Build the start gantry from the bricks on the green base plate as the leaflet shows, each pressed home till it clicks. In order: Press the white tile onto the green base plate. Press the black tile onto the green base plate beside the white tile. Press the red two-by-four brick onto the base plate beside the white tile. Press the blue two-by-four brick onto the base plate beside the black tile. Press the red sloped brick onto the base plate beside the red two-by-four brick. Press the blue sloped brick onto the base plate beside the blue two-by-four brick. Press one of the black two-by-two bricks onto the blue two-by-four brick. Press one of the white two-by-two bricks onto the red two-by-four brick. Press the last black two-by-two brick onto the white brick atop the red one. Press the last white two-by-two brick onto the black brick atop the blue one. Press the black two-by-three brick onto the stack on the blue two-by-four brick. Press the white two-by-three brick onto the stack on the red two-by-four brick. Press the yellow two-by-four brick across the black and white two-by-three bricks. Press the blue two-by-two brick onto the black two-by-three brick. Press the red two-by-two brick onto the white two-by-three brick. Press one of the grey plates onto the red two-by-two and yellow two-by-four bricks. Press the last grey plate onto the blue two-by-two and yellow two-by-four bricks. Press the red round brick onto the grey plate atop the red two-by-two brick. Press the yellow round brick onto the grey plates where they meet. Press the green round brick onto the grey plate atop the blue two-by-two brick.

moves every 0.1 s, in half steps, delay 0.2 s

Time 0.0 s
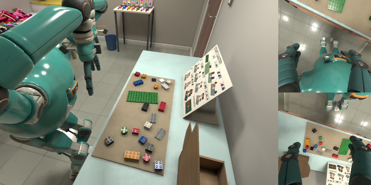C542 R460583361500600500490500600126t500425646i512574647m488574647e431545296 L447593429500600499510499401126t500575645i512426647m488426647e445552502

hold
R498500493
R497500482
R494500467
R491500449
R491500449
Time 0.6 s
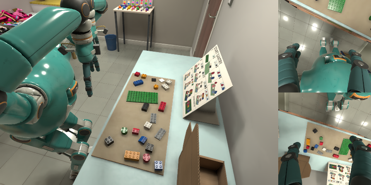C542 R460583359500600500490500600126t500425646i512574647m488574647e430545295 L447593429500600499510499401126t500575645i512426647m488426647e445552502

R493500462
R497500478
hold
hold
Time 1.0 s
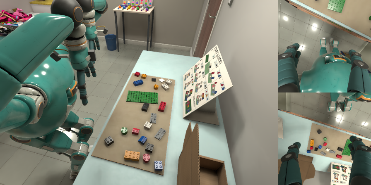C542 R458583350500600500490500600126t500425646i512574647m488574647e428551287 L447593429500600499510499401126t500575645i512426647m488426647e445552502

hold
B501498497
B503493489
B506486479
B508479469
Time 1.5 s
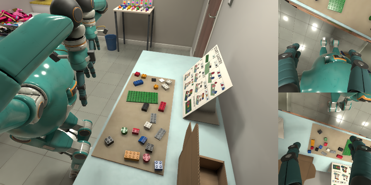C542 R458583349500600500491500600126t500425646i512574647m488574647e427551286 L447593429500600499510499400126t500575645i512426647m488426647e446552501

B510473460
B512468454
B513466450
B513466449
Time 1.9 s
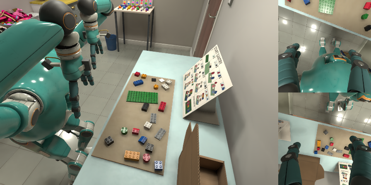C542 R457583334500600500499500600126t500425646i512574647m488574647e421551274 L453593415500600499501499400126t500575645i512426647m488426647e458552487

B513467450
B512469454
B510473460
B508478467
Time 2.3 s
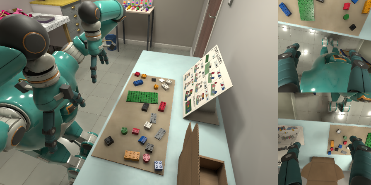C542 R453583308500600500515500599126t500425646i512574647m488574647e408551254 L461593388500600499486499401126t500575645i512426647m488426647e477552459

B506484476
B503491487
hold
hold
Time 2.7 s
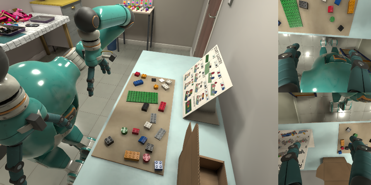C542 R448583290500600500525500597126t500425646i512574647m488574647e398551242 L464593369500600499476499403126t500575645i512426647m488426647e487552439

hold
hold
hold
hold
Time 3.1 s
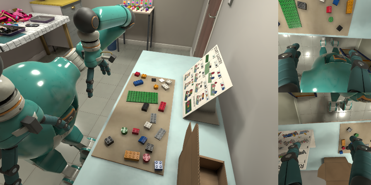C542 R447583290500600500525500597126t500425646i512574647m488574647e397551242 L464593369500600499475499403126t500575645i512426647m488426647e487552437

hold
hold
L501500498 B500500502
L500500494500502500500 B500500504
L501500492500504500500 B500500508
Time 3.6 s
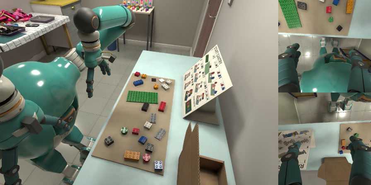C542 R447583290500600500525500597126t500425646i512574647m488574647e397551242 L464593368500600499475499403126t500575645i512426647m488426647e487552437

L500500487500504500500 B500500511
L501500485500506500500 B500500514
L500500481500508500500 B500500516
L500500479500508500500 B500500519
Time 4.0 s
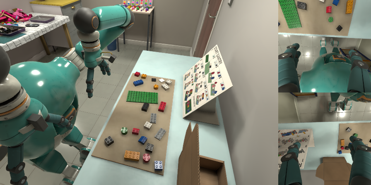C542 R449583291500600500523500597126t500425646i512574647m488574647e399551242 L464593368500600499475499403126t500575645i512426647m488426647e486551437

L500500479500508500500 B500500520
L500500479500508500500 B500500522
L501500477500508500500 B500500522
L500500475500508500500 B500500522
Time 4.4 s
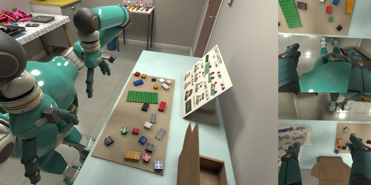C542 R453583295500600500517500599126t500425646i512574647m488574647e406551243 L464593368500600499475499403126t500575645i512426647m488426647e484551438

L500500475500508500500 B500500522
L501500477500510500500 B500500522
L500500481498508499500 B500500520
L500500481498506499500 B500500518
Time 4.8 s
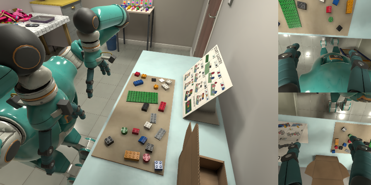C542 R458583299500600500510500599126t500425646i512574647m488574647e414551244 L464593368500600500475500403126t500575645i512426647m488426647e480551439

L501500484500506500500 B500500516
L500500487500506500500 B500500513
L499500489500504500500 B500500510
L500500494 B500500507
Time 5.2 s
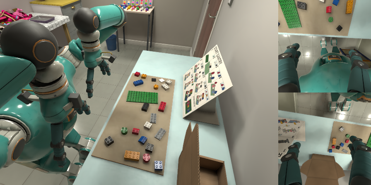C542 R461583303500600500505500600126t500425646i512574647m488574647e421551246 L464593369500600499475499403126t500575645i512426647m488426647e478551440

L501500496500502500500
hold
hold
hold
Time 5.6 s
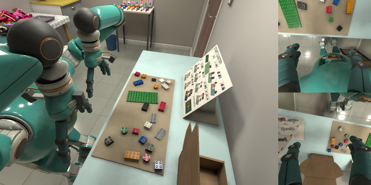C542 R462583305500600500503500600126t500425646i512574647m488574647e424551247 L464593368500600499475499403126t500575645i512426647m488426647e476551440

L510504509500502500500t500495500i500505500m500505500
L520510523500504500500t500488500i500512500m500512500
L539518542500510500500t500488500i500512500m500512500
L554526560500514500500t500490500i500511500m500511500
L563532571500518500500t500493500i500511500m500511500
